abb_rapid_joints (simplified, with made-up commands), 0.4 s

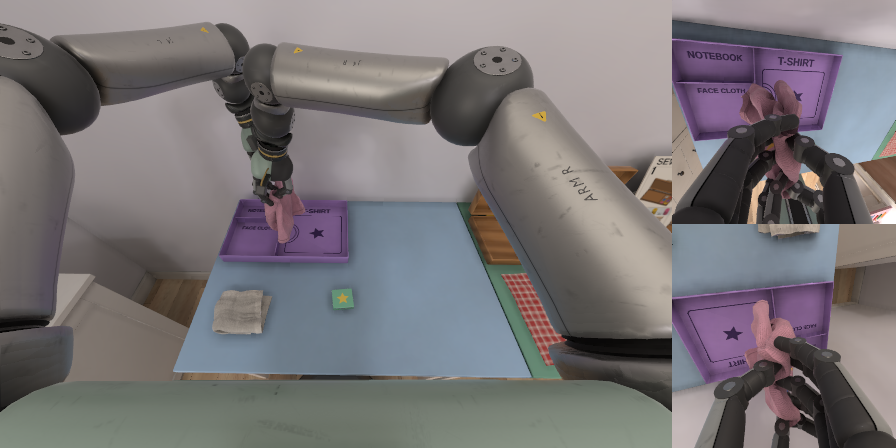R joints 106 -7 -98 69 -70 15 82, 562 171 1029, 11 24 -96, 2 97 25, 3, tips 0 -9 145, 23 -2 146, 0 12 148, -23 -5 142. L joints 112 19 -123 59 -73 45 -141, 652 171 1030, -11 -24 -96, -2 -97 24, 4, tips 0 9 145, 23 7 141, 0 -12 149, -23 -2 146. Torso joints 732. Base. Head 0 52. Camera 132 1 1452, 62 0 -79, 0 -100 0
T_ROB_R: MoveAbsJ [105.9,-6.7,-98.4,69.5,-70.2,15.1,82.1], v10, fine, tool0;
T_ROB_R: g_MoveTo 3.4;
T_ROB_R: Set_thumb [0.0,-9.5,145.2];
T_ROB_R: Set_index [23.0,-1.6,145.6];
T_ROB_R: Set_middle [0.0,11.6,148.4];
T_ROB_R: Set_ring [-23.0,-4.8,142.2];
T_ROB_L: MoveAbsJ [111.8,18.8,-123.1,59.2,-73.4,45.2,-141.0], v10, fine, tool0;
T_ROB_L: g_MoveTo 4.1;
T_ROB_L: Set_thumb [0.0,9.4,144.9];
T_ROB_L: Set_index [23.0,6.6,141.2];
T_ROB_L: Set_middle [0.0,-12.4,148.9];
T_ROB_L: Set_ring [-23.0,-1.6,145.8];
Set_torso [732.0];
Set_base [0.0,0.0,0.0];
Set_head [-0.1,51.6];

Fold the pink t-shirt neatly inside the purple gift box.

T_ROB_R: MoveAbsJ [105.5,-10.0,-98.3,65.4,-69.3,15.6,81.8], v80, fine, tool0;
T_ROB_R: g_MoveTo 0.0;
T_ROB_R: Set_thumb [0.0,16.5,129.8];
T_ROB_R: Set_index [23.0,-12.6,139.7];
T_ROB_R: Set_middle [0.0,-8.8,140.0];
T_ROB_R: Set_ring [-23.0,-8.7,139.8];
T_ROB_L: MoveAbsJ [113.8,19.4,-128.2,59.8,-71.1,47.9,-141.7], v80, fine, tool0;
T_ROB_L: g_MoveTo 0.0;
T_ROB_L: Set_thumb [0.0,-16.2,129.6];
T_ROB_L: Set_index [23.0,7.9,140.4];
T_ROB_L: Set_middle [0.0,9.2,139.4];
T_ROB_L: Set_ring [-23.0,10.2,139.6];
Set_torso [730.3];
